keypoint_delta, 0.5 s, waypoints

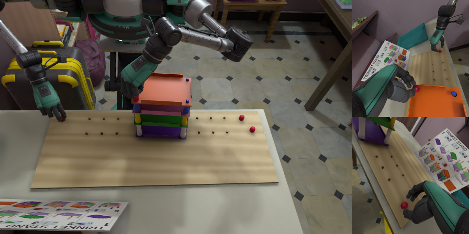R -411 813 619, 0 100 -1, 53 0 -85, 28, tips 15 25 124, 24 69 126, 6 68 125, -10 41 66, -21 39 59. L -97 603 553, 0 100 0, 85 0 52, 6, tips 15 -36 124, 24 -56 126, 7 -57 125, -10 -40 66, -21 -40 59. Camera 862, 4 80 60, 100 -5 0

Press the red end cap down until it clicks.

R500500500498500504502500496t500500500i500500500m500500500r500500499l500500500 L501511501496499497504499502t500497499i500501500m500501501r500500501l500500500
